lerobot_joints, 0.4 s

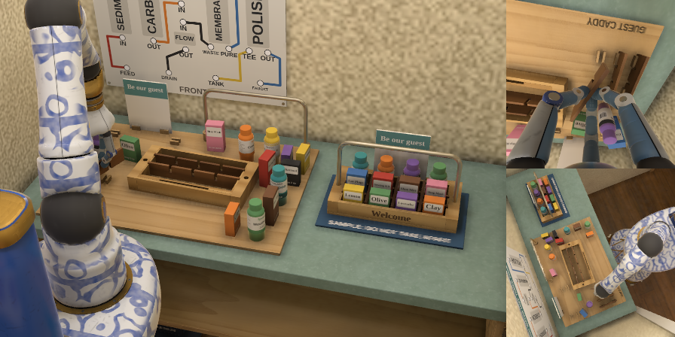R joints -21 25 1 114 0 41 -45, 445 158 96, 0 0 -100, 39 92 0, 1, tips 0 -11 146, 5 5 145, -6 5 144. Torso joints 537. Base. Camera -830 -599 1091, 78 24 -58, 27 -96 -3
{"j1.pos": -21.0, "j2.pos": 25.1, "j3.pos": 1.4, "j4.pos": 113.5, "j5.pos": -0.5, "j6.pos": 41.5, "j7.pos": -44.6, "grip.pos": 1, "thumb_x.pos": 0.0, "thumb_y.pos": -10.6, "thumb_z.pos": 146.1, "index_x.pos": 4.7, "index_y.pos": 5.3, "index_z.pos": 145.2, "middle_x.pos": -5.7, "middle_y.pos": 5.4, "middle_z.pos": 144.3, "t1.pos": 536.6, "forward.pos": 0.0, "left.pos": 0.0, "turn_left.pos": 0.0}

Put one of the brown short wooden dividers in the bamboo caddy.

{"j1.pos": -21.9, "j2.pos": 25.1, "j3.pos": -2.6, "j4.pos": 112.8, "j5.pos": 2.0, "j6.pos": 42.1, "j7.pos": -32.3, "grip.pos": 14, "thumb_x.pos": 0.0, "thumb_y.pos": 12.3, "thumb_z.pos": 131.3, "index_x.pos": -18.4, "index_y.pos": -11.8, "index_z.pos": 125.2, "middle_x.pos": 17.0, "middle_y.pos": -9.7, "middle_z.pos": 124.4, "t1.pos": 536.6, "forward.pos": 0.0, "left.pos": 0.0, "turn_left.pos": 0.0}
